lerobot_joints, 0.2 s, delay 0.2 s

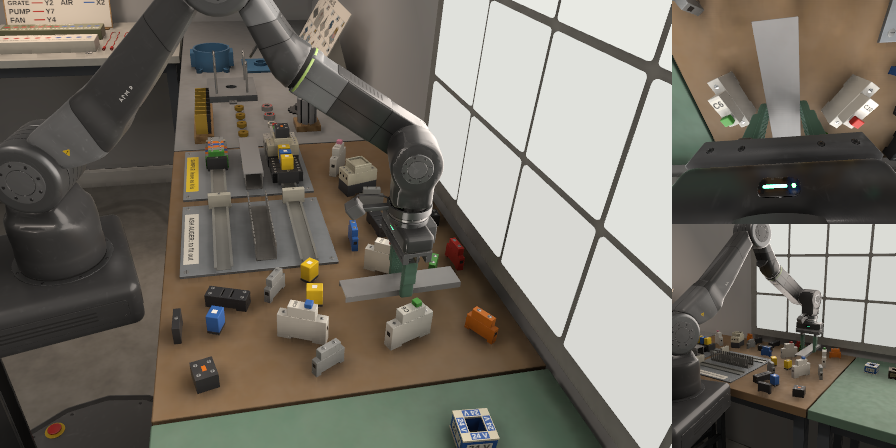R joints 25 53 69 0 58 -14, 568 -314 911, 0 0 -100, 20 98 0, 44. Torso joints 493. Base. Camera 135 -936 1494, 37 76 -54, 90 -43 3
{"j1.pos": 25.5, "j2.pos": 53.1, "j3.pos": 69.3, "j4.pos": 0.0, "j5.pos": 57.5, "j6.pos": -13.7, "grip.pos": 40, "t1.pos": 492.7, "forward.pos": 0.0, "left.pos": 0.0, "turn_left.pos": 0.0}

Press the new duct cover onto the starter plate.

{"j1.pos": 20.2, "j2.pos": 41.9, "j3.pos": 79.9, "j4.pos": 0.0, "j5.pos": 58.1, "j6.pos": -28.4, "grip.pos": 31, "t1.pos": 492.6, "forward.pos": -0.1, "left.pos": 0.0, "turn_left.pos": 0.0}
